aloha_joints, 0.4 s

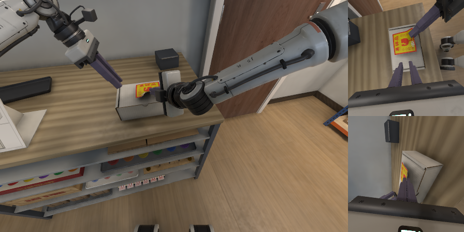R joints 116 11 -129 110 19 -41 38, 563 79 926, 71 51 -48, -50 -11 -86, 0. L joints 89 43 -73 73 -79 89 -47, 579 212 954, 10 -39 -91, -98 -20 -2, 22. Torso joints 285. Base. Head 0 49. Camera 148 0 1251, 66 0 -75, 0 -100 0
[1.556, 0.747, -1.271, 1.276, -1.374, 1.545, -0.818, 0.17, 2.025, 0.196, -2.259, 1.914, 0.328, -0.707, 0.665, 0.00, 0.285, 0.000, 0.000, 0.000, 0.001, 0.848]

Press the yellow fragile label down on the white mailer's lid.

[1.556, 0.746, -1.271, 1.276, -1.374, 1.545, -0.819, 0.17, 1.989, 0.196, -2.259, 1.907, 0.296, -0.724, 0.669, 0.00, 0.285, 0.000, 0.000, 0.000, 0.004, 0.848]
